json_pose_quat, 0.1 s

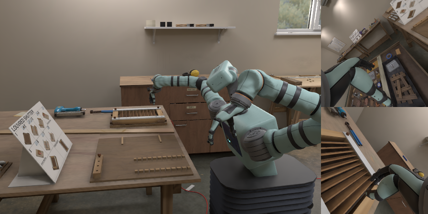R 451 -715 931, 0 -1 -100, 23 -97 1, 23, tips 13 22 104, 20 57 105, 5 57 105. L 342 373 1103, 0 0 -100, -94 -34 0, 81, tips 13 10 103, 18 -89 104, 3 -90 105. Base. Camera 650 1152 1441, -13 -95 -28, -99 14 0
{"right": {"position": [0.451, -0.715, 0.931], "rotation": [0.005, 0.993, 0.116, -0.003], "gripper": 0.023, "thumb": [0.013, 0.022, 0.104], "index": [0.020, 0.057, 0.105], "middle": [0.005, 0.057, 0.105]}, "left": {"position": [0.342, 0.373, 1.103], "rotation": [0.002, 0.818, -0.575, 0.000], "gripper": 0.081, "thumb": [0.013, 0.010, 0.103], "index": [0.018, -0.089, 0.104], "middle": [0.003, -0.090, 0.105]}, "base": [0.000, 0.000, 0.000]}

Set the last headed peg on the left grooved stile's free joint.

{"right": {"position": [0.482, -0.656, 0.930], "rotation": [0.001, 0.984, 0.181, -0.001], "thumb": [0.012, 0.022, 0.104]}, "left": {"position": [0.343, 0.373, 1.102], "rotation": [0.002, 0.818, -0.575, 0.001]}}
